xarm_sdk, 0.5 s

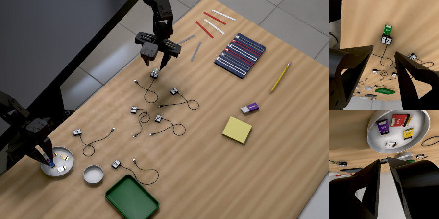R 358 -322 56, 70 -12 -71, 9 99 -8, 14. L 433 148 57, 4 -24 -97, 99 15 1, 42. Camera 875 -709 1279, -22 50 -84, 86 51 7
right.set_servo_cartesian([358.0, -322.4, 55.9, -173.7, 44.6, 179.2])
right.set_gripper_position(180)
left.set_servo_cartesian([432.5, 147.8, 57.2, 179.6, 13.9, 98.4])
left.set_gripper_position(545)

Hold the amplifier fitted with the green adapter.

right.set_servo_cartesian([358.8, -322.5, 50.9, -174.6, 44.9, 177.6])
right.set_gripper_position(51)
left.set_servo_cartesian([431.9, 147.9, 48.0, 179.7, 13.9, 98.3])
